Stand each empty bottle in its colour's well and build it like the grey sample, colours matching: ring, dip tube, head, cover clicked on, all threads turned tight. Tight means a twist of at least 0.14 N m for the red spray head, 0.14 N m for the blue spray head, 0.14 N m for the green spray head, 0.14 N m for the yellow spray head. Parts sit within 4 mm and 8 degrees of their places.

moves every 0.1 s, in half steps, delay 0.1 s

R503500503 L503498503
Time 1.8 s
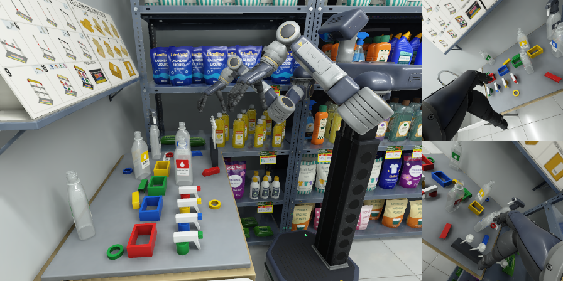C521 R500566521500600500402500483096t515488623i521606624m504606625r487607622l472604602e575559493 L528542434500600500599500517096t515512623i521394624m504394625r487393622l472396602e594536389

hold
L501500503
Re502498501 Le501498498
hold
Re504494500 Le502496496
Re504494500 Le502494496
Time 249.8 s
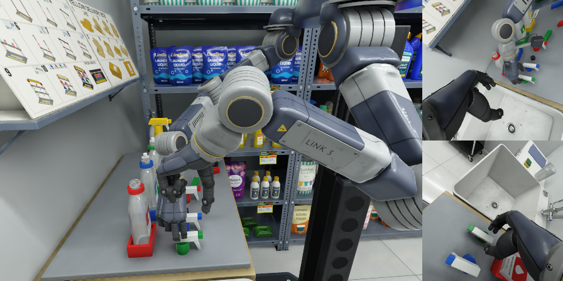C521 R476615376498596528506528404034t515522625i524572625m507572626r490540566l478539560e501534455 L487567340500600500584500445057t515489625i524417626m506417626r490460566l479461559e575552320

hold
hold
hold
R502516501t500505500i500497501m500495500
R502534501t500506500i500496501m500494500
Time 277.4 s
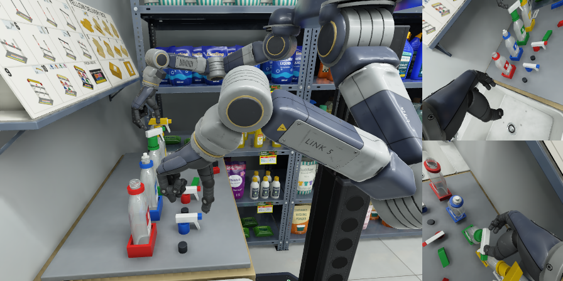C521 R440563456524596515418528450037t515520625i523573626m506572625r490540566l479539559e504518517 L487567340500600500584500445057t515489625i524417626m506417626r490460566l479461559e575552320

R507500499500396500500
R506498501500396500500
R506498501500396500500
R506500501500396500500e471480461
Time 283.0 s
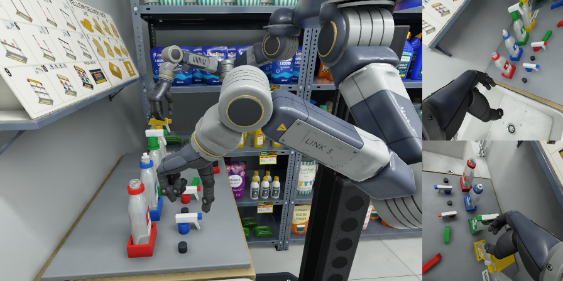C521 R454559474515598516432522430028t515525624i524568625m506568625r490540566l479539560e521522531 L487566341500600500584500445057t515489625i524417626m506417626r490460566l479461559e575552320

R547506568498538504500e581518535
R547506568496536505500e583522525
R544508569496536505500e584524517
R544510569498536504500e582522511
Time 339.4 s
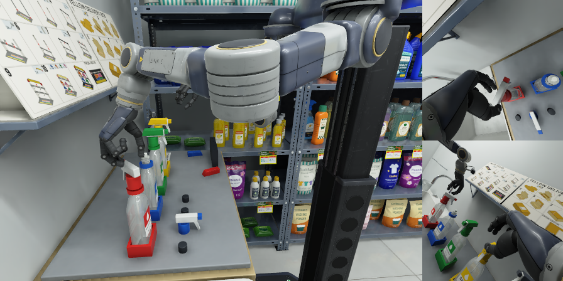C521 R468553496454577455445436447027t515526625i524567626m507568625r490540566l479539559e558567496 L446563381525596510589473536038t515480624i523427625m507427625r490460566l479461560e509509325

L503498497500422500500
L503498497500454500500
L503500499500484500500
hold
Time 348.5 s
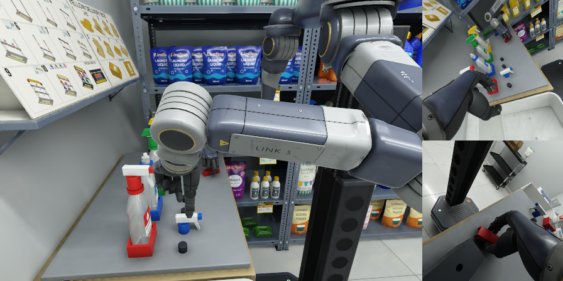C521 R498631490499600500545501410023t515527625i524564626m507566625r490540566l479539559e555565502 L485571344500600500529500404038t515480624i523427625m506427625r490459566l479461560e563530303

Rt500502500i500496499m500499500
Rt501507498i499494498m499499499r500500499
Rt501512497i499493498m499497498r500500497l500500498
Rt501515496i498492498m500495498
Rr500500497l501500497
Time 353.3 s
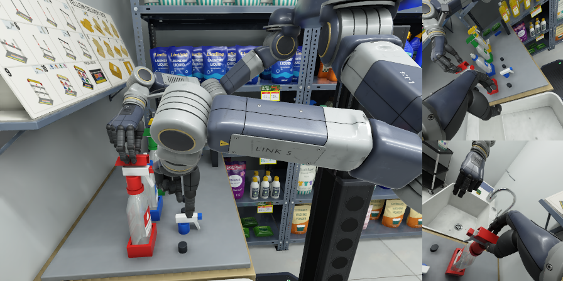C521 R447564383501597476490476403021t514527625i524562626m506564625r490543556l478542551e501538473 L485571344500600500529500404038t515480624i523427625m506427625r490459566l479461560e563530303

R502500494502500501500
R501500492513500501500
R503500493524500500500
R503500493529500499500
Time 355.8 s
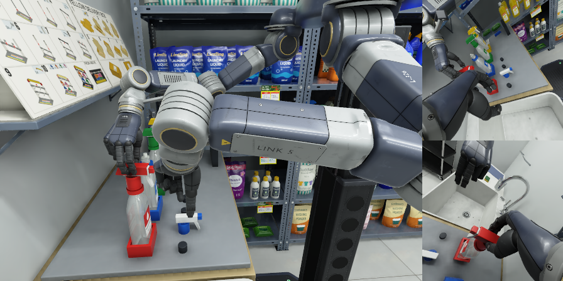C521 R447570381501600498490498401019t513529624i522562626m507563624r489543556l478542551e497531464 L485571344500600500529500404038t515480624i523427625m506427625r490459566l479461560e563530303

R503488503
R504488506
hold
hold
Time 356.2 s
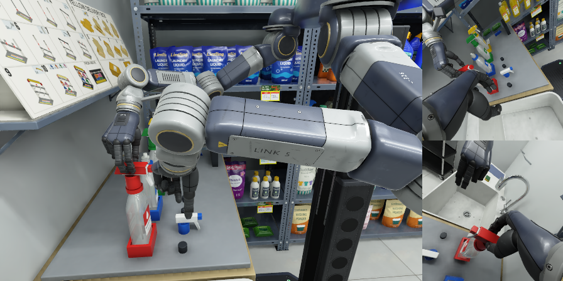C521 R446569381502600499490499401019t513529624i522562626m507563625r489543556l478542551e497531464 L484571344501600500529500404038t515480624i523427625m506427625r490459566l479461560e563530303

hold
hold
R503502499499488502500t505533486i498480492m499485493
R504506500499476502500t504527490i499484494m499488495
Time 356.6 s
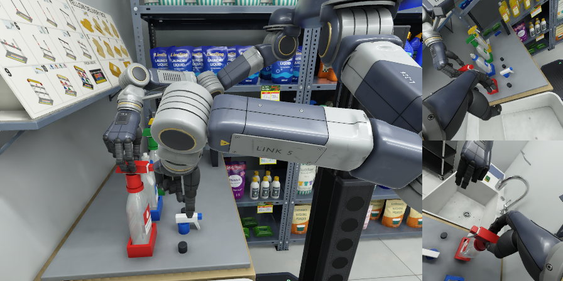C521 R447568382502600499490499401019t513529624i522562626m507563625r489543556l478542551e497531465 L485571344500600500529500404038t515480624i523427625m506427625r490459566l479461560e563530303

R506504501500482500500t503523492i499486495m499490496
Rt503521494i499487496m499491497
Rt503519495i498488497m499492497
Rt503517495i498489497m499493497
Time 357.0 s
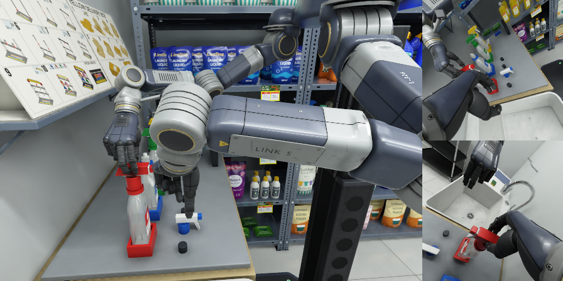C521 R447569381502600499501499400020t513528624i524562626m506564625r489543556l478542551e496529462 L485571344500600500529500404038t515480624i523427625m506427625r490459566l479461560e563530303

Rt502514497i498492498m500494498
Rt501506499i500496499m500498499
R501496503t500499500i501500500m500501500
Rt500499500i500502500m500502500
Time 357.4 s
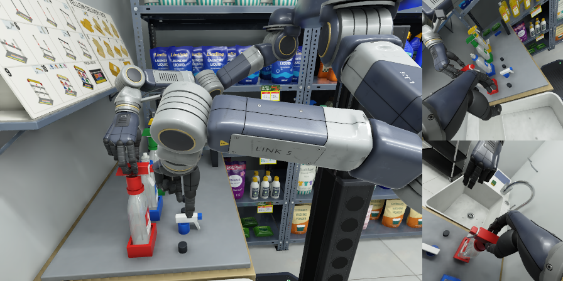C521 R447569381502600499501499400021t513527625i524562626m506564625r489543556l478542551e496529462 L485571344500600500529500404038t515480624i523427625m506427625r490459566l479461560e563530303

Rt500498500i500503500m500503500
Rt500497500i500504500m500504500
Rt501492499i500511499m500509500r500500503l500498502
Rt502494500m500506500r500499504l501498503
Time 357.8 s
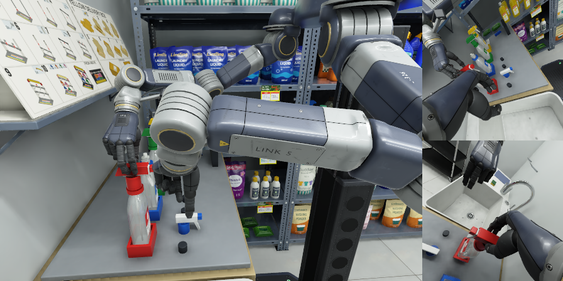C521 R447569381502600499501499400027t513524625i524565626m506567625r489543556l478542551e496529462 L485571344500600500529500404038t515480624i523427625m506427625r490459566l479461560e563530303

Rt502497500i499506499m500504500r500498507l501498506
hold
R503492503t501504500i500498500m500499500r500499506l500499505e497492503
R503474503t501509499i500496500m500497499r500500502l500500502e492484503
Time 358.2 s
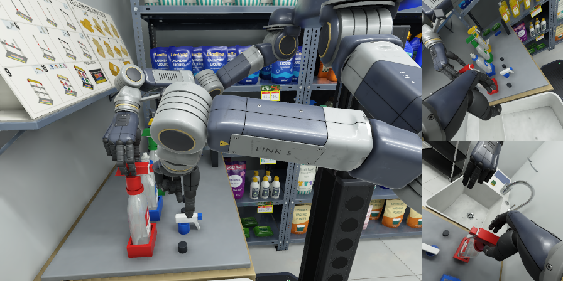C521 R447569381502600499501499400040t515519625i524574625m506574625r490541563l479539557e496529462 L485571344500600500529500404038t515480624i523427625m506427625r490459566l479461560e563530303

R512458503t500502500i500499500m500499500r500500502l500500502
R540460502502500501500i500499500m500499500
R570472504504500500500
R591490506506498501500
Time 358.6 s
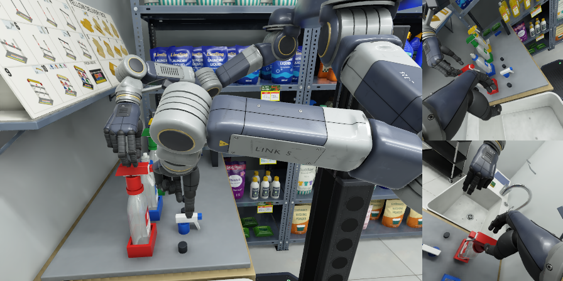C521 R450562381501600499501499400034t515523624i524572625m506572625r490540566l478539560e495528465 L485571344500600500529500404038t515480624i523427625m506427625r490459566l479461560e563530303

R600506510509498499500
R600522515511498500500e519534528
R596534520511498500500
R585550526511498500500
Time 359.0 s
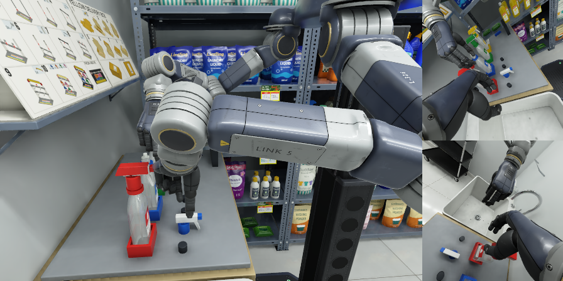C521 R471563383501600506502506400034t515522625i524571625m506572625r490540566l478539560e499536471 L485571344500600500529500404038t515480624i523427625m506427625r490459566l479461560e563530303

R570564530511498500500
R547578531511498500500
R526590531509498499500
R503596528509496499500
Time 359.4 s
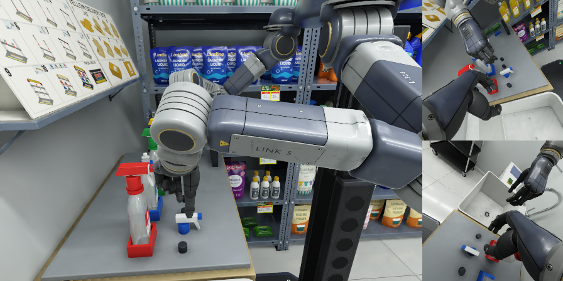C521 R485577389500599514503514401034t515522625i524571625m506572625r490540566l478539560e507546477 L485571344500600500529500404038t515480624i523427625m506427625r490459566l479461560e563530303

R485596524511496500500e515514506
R474594519510498502500e505504498
R467588516510498502500
R466576514508498501500
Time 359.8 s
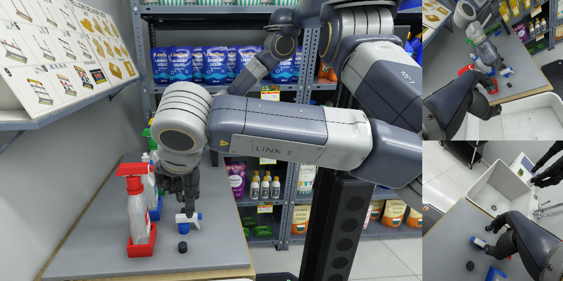C521 R483598394499598521505521402034t515522625i524571625m506572625r490540566l478539560e511550478 L485571344500600500529500404038t515480624i523427625m506427625r490459566l479461560e563530303

R467562510506500502500
R478548506504500502500
R485532504504498502500
R494516504
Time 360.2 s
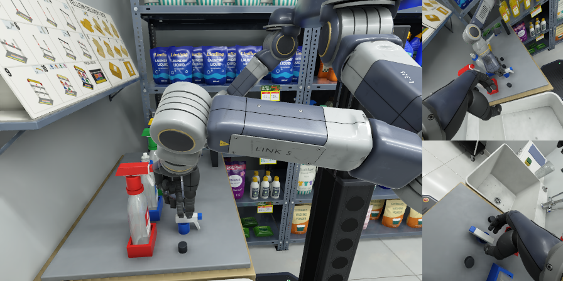C521 R476613396499596527506527404034t515522625i524571625m506572625r490540566l478539560e511550474 L485571344500600500529500404038t515480624i523427625m506427625r490459566l479461560e563530303

hold
hold
R502516501t500502500i500498500m500499500
R500532500500502500500t500505500i500495500m500495500
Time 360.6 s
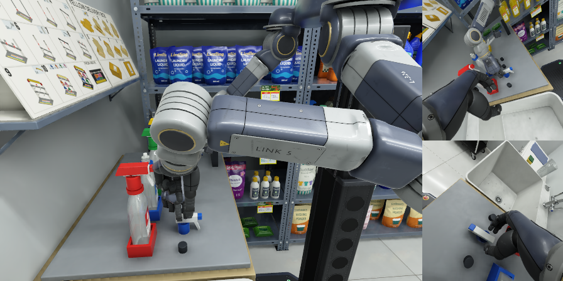C521 R475615396498596528507528404034t515522625i524571625m506572625r490540566l478539560e510550473 L485571344500600500529500404038t515480624i523427625m506427625r490459566l479461560e563530303

R502532501t500505500i500495500
R502524501t500505500i500495500m500495500
R501514503t500505500i500495500m500495500
R501506503t500505500i500495500m500495500
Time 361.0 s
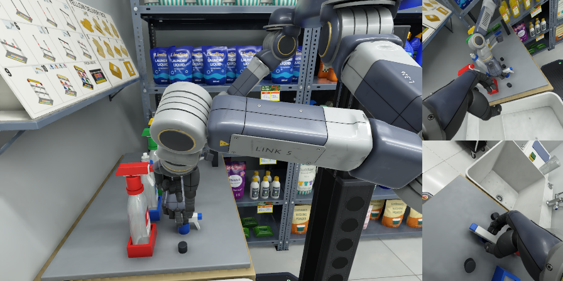C521 R475622396499596528506528404024t515527625i524566625m506567625r490540566l478539560e511550471 L485571344500600500529500404038t515480624i523427625m506427625r490459566l479461560e563530303

Rt500504500i500495500m500495500
Rt499500500i500499500m500495500
Rt500502499i500499499m500499499
Rt500508498i499497499m500498499r500500499l501500499
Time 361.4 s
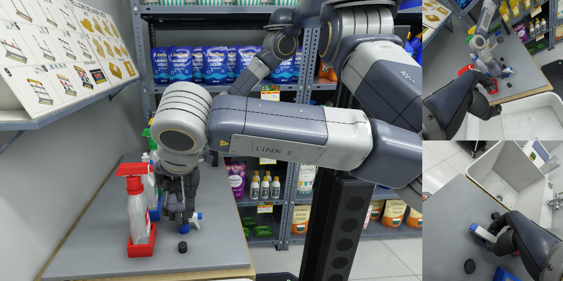C521 R475623396499596528506528404017t515530625i524562626m506562626r490540566l478539560e512551471 L485571344500600500529500404038t515480624i523427625m506427625r490459566l479461560e563530303

R503496503t501513496i499495498m500497498r500500497l501500497
R503476503t501513496i499494498m500495498
R505454504t501511497r500500497l501500497
R514434513497498501500r500500497l501501497e495496531
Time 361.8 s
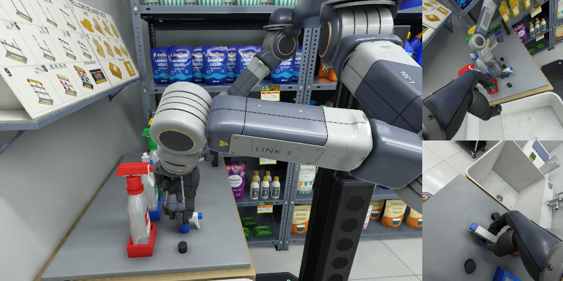C521 R475621396499596528506528404015t515532624i524562625m507562625r490540564l479539557e511551471 L485571344500600500529500404038t515480624i523427625m506427625r490459566l479461560e563530303

R527420523496498500500e500500546
R528410536494498499500r500500497l500500498
R520404544494496499500r500501497l500500498
R504404547492496499500
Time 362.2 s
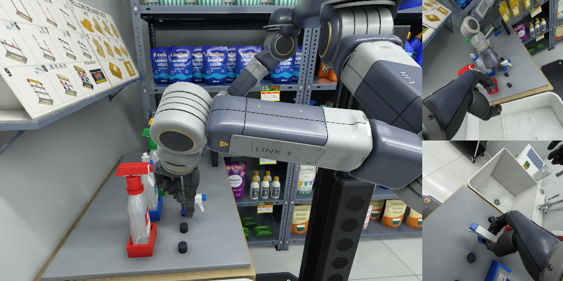C521 R479604400498597524507524403015t515532624i524562625m507562625r490540560l479540554e512551481 L485571344500600500529500404038t515480624i523427625m506427625r490459566l479461560e563530303

R485404546492496499500
R468406545494496499500r500501498l500501498
R456410542494496499500
R444416539492496499500e462456516
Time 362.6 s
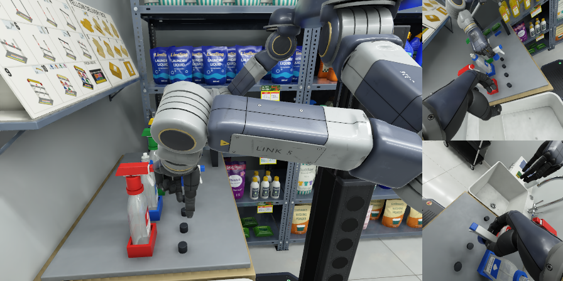C521 R476584410497598518510518402015t515532624i524562625m507562625r490541558l479540552e511548489 L485571344500600500529500404038t515480624i523427625m506427625r490459566l479461560e563530303

R436422538492496499500r500501499l500501499e460450513
R427430534492496499500
R421440531492498499500
R422456525496498500500
